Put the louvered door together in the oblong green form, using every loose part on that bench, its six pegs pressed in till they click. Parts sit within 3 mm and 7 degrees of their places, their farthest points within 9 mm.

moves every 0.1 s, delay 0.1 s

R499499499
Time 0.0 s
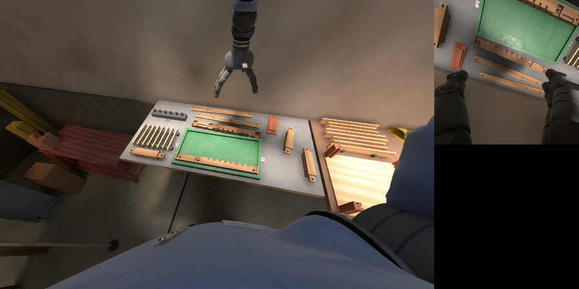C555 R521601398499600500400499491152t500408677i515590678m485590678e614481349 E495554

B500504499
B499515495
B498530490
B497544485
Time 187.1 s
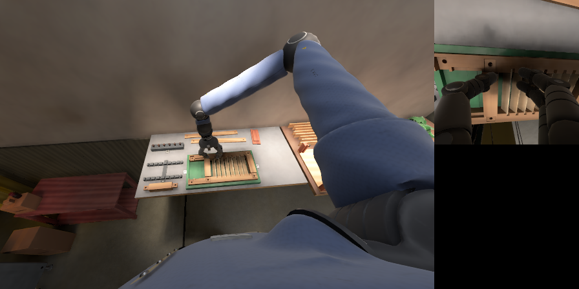C551 R491692384511599502599489510041t500469675i515533678m485532678e571547390 E485550

R500488498501502497500t500488503m500503500e489490500
R488481492501509498500
R476477484501516499500t500500499
R464484476500522501500t500504498
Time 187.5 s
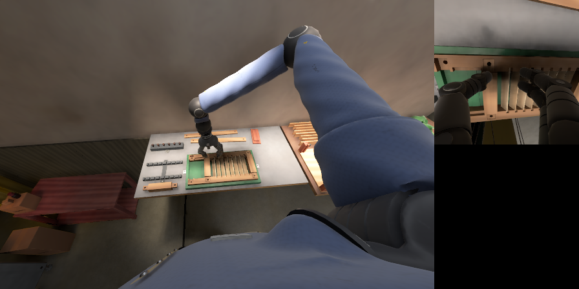C551 R490687382513599501599487505055t500458678i515535678m485535678e568542388 E485550

R457494471500525502500t500505499
R454499470500527502500
R453500470501527502500t500502500
R452500470501527503500e468515501
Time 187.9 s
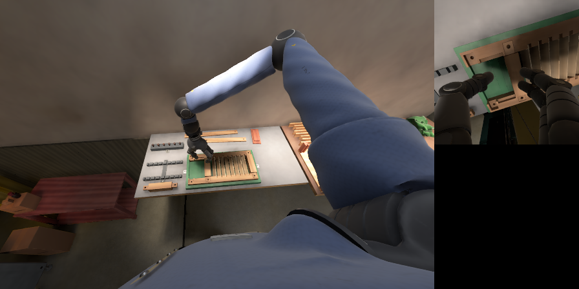C551 R474683372510599497595489470051t500462677i515535678m485536678e558546390 E485550

R452500469501527503500
R453499470502527503500
R453500469502528502500
R453498470502527502500e462516495
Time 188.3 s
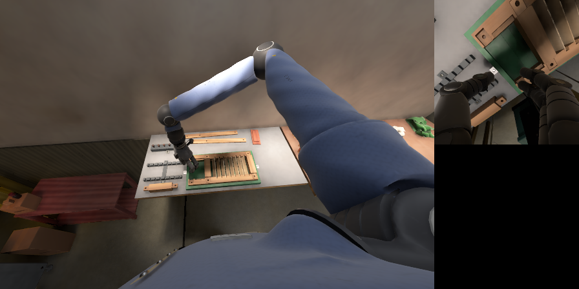C551 R455686360505600496577493436050t500463677i515535678m485536678e543554389 E485550

R452499469502527502500e453500493
R452499469503527502500e453497492
R452500469503527502500e455505490
R455502470503526502500
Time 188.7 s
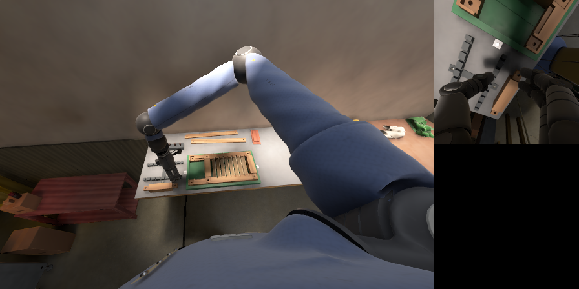C551 R435684348502600497546497411050t500463677i515535678m485536678e524555386 E485550

R459503474503524502500
R473513481502518501500
R485514490501511501500
R495510496501505500500
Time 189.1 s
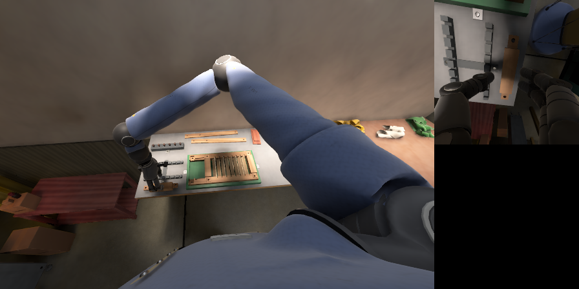C551 R419687338499600501514501401050t500463677i515535678m485536678e509562382 E485550

R500503498500502500500
R500499499
hold
R499500499
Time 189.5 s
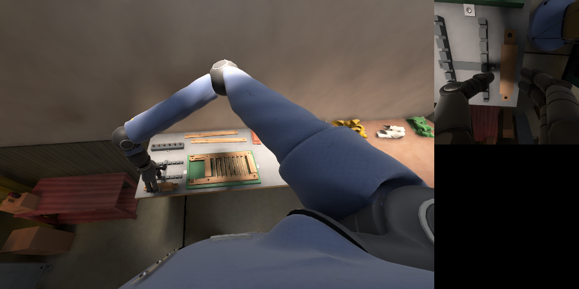C551 R418690337499600501509501400050t500463677i515535678m485536678e507565381 E485550

R500504498
R500508497
R500510497
R500510498
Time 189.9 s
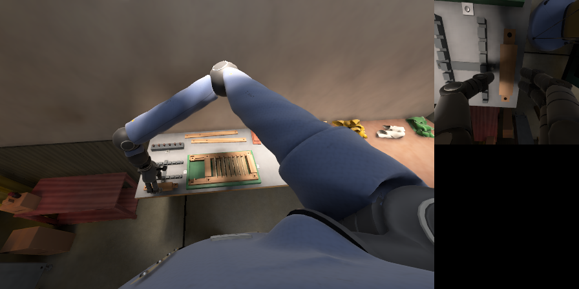C551 R418692337499600501509501400050t500463677i515535678m485536678e507566381 E485550

R500510498
R500510498
R499509498
R499508499
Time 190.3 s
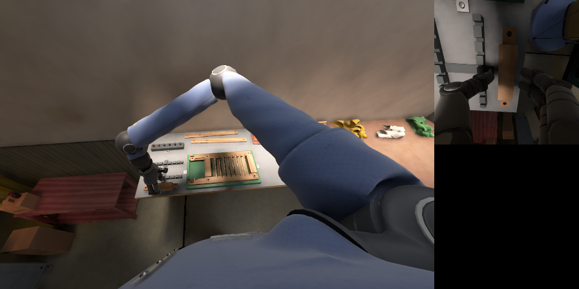C551 R418696336499600500510500400050t500463677i515535678m485536678e507569380 E485550

R499505499
hold
hold
hold
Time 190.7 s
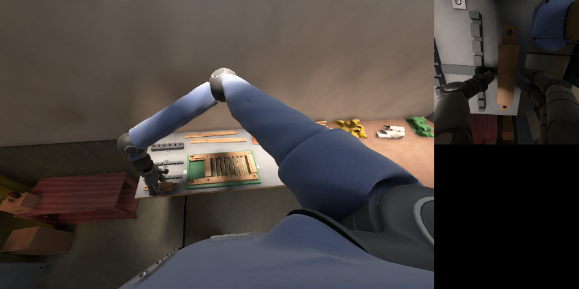C551 R418699336499600501510501400050t500463677i515535678m485536678e507571380 E485550

Rt500509500i500492500m500492500
Rt500512500i500488500m500488500
Rt500511500i500489500m500489500
Rt500506498i500496499m500496499
Rt500514494i500491496m500491496
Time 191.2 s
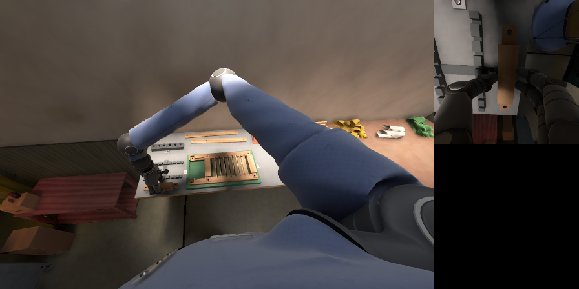C551 R418699336499600501510501400034t500471677i515528678m485528679e507571380 E485550

Rt500522490i500485494m500485494
R500493499t500521492m500484495
R500483499t500521491i500483494m500482494
R504477502501505500500t500522491i500482494e505483504
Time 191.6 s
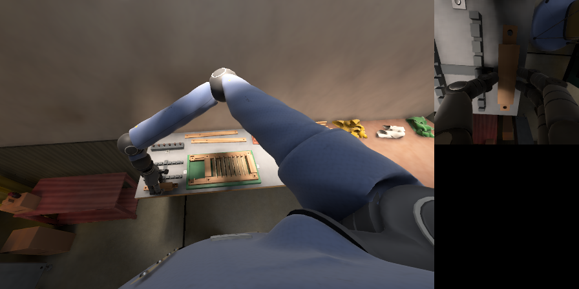C551 R418698336499600500510501400031t500474676i515528677m485528678e507571380 E485550

R510477506502513499500e503472504
R519481512502522497500e507472505
R524487516502528496500e513480506
R529493519502531496500e514477506
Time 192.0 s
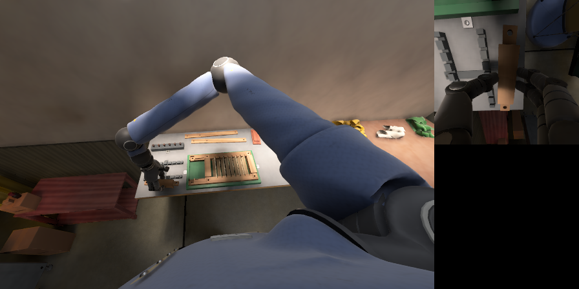C551 R422690339501600502493503400031t500474676i515527677m485528678e509561382 E485550

R529493520501531495500e513481505
R529492520501531495500e514478505
R528493519501531495500e515480505
R528495519500531495500
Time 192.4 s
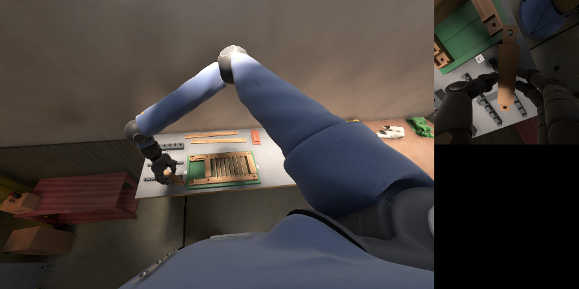C551 R435688348508600502450506414031t500474676i515527677m485528678e515553384 E485550

R528492520499532495500
R529493521499532495500e522483505
R529494520499531495500e521482504
R527492521498530496500e530492505
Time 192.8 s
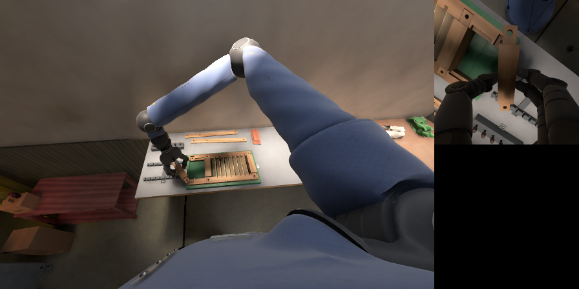C551 R447686356514599496417509445031t500474676i515527677m485528678e525548386 E485550

R526495518497529496500
R522497516498523497500
R515503510499515498500
R507505504500508499500
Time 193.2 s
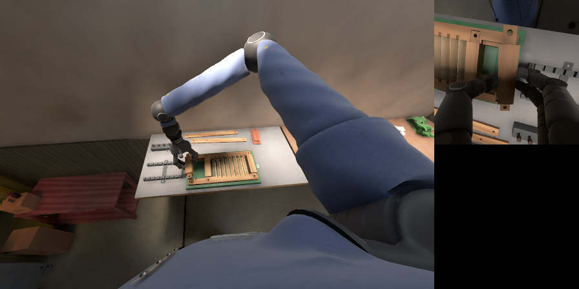C551 R458684364516598486403513482031t500474676i515527677m485528678e538547389 E485550

R501502500500503499500
hold
R499498499
hold
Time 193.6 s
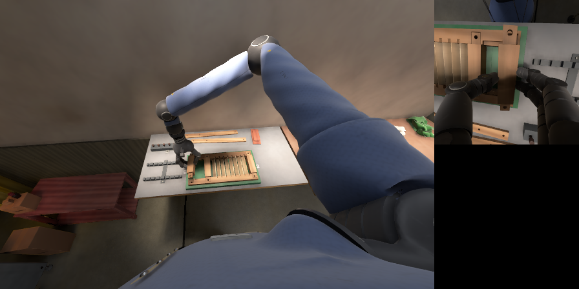C551 R460685365516598484402514489031t500474676i515527677m485528678e540549389 E485550

hold
hold
hold
hold
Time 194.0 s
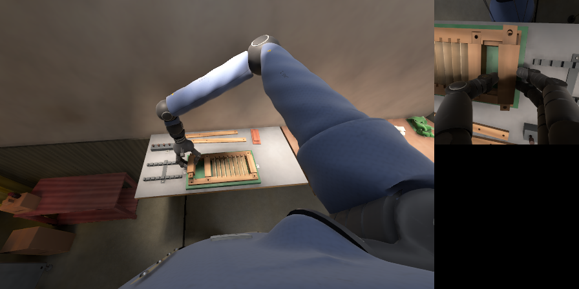C551 R460686366516598485402514489031t500474676i515527677m485528678e540549389 E485550

R499503498499500501500
R500507498499501502500
R500508498
R499507498500500501500t500521492m500481494
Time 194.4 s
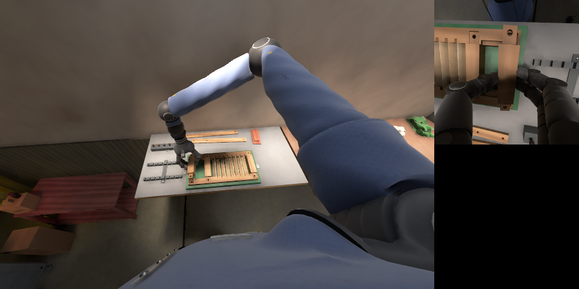C551 R460688366514598484401512489031t500474676i515527677m485528678e542550389 E485550

R499505498
R499503499
R498501499
R496500498
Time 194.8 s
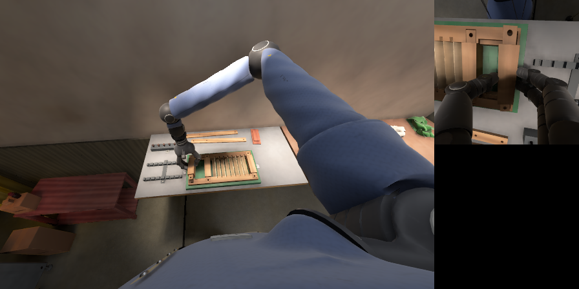C551 R460690365513598484401512489031t500474676i515527677m485527678e542553389 E485550

R495499498
R495499499
R496499499500500501500
R498499500500500503500
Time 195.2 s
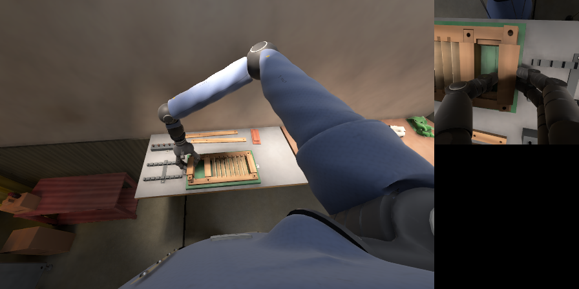C551 R459691365514598484401512489031t500473676i515527677m485527677e540553389 E485550

R500499501499501505500e516501502
R502499503500501506500
R502500503501500506500
R502502503502500504500
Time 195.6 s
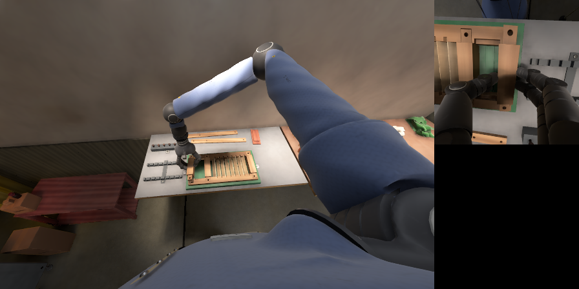C551 R459691366507598484401506491031t500473676i515527677m485527677e546554390 E485550

R500502502503500503500
R499502502503500501500
R500503501504500501500
R500504500504500501500
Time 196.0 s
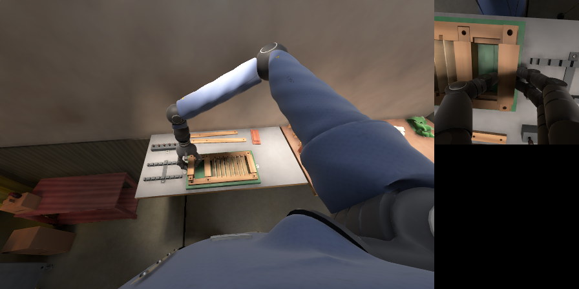C551 R459692366504599487401503490031t500473676i515527677m485527677e549554390 E485550

R501503500504500500500
R501503500503500500500
R500502500502500500500
hold
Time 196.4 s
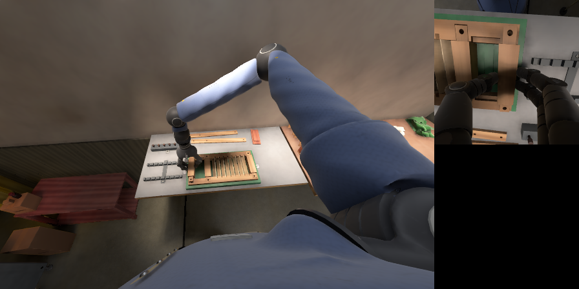C551 R460693365503600492400503490031t500473676i515527677m485527677e549555390 E485550

hold
R500501499503500500500
R500502499505500499500
R499502498
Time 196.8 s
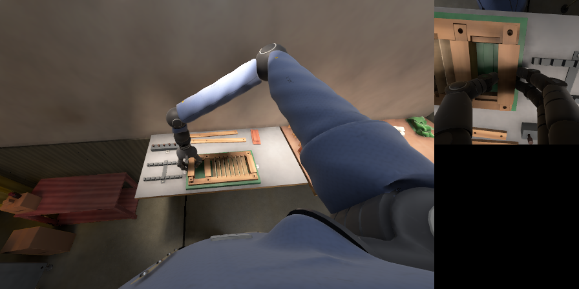C551 R460694365503600494400503490031t500473676i515527677m485527678e549555390 E485550

R498502499502500499500
R497501499501500500500
R497501499501500502500
R499501499502500504500
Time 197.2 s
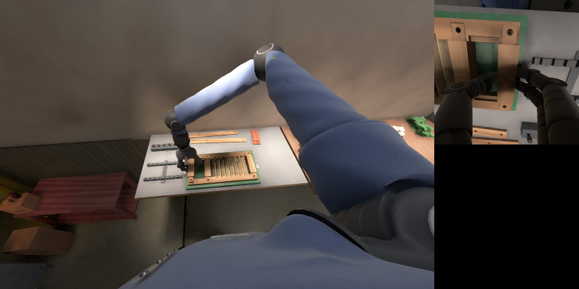C551 R459694365504600496401504491031t500473676i515527677m485527678e547555390 E485550

R500502499503500506500
R501502499503500506500
R501503499503500505500
R500503499503500503500
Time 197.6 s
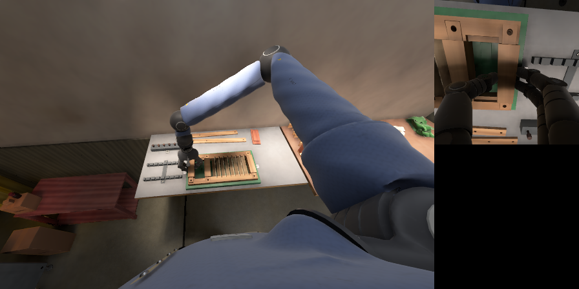C551 R460695365497600500400497491031t500473676i515527677m485527678e552556390 E485550

R500502499
R499501499502499500500
hold
R499500499501500500500
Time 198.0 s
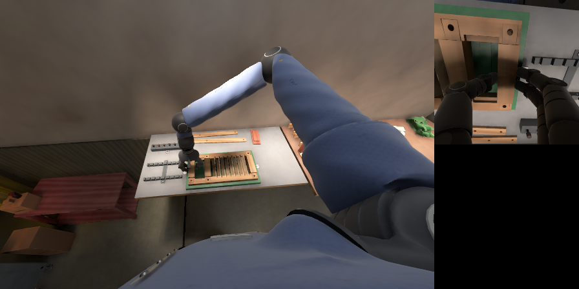C551 R460696364496600502401496490031t500473676i515527677m485527678e554557390 E485550

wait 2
Rt500516494i500487496m500486495
Rt500506499i500495499m500495499
Rt500499500i500501500m500501500
R499498499t500498500i500502500m500502500
R499490499t500497500i500503500m500503500e500492500
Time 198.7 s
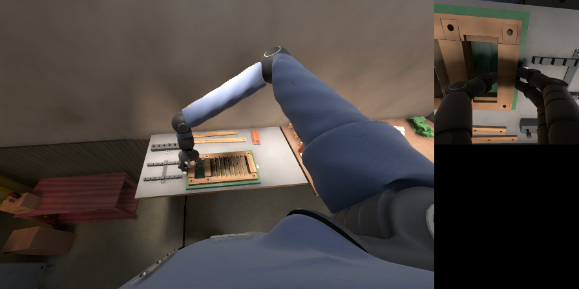C551 R460696364496600502401496491035t500471676i515528677m485528678e554557390 E485550

R499481500
R494481506499500502500m500502500
R488487513499500504500t500498500i500501500m500502500
R484494520498500505500t500498500i500501500
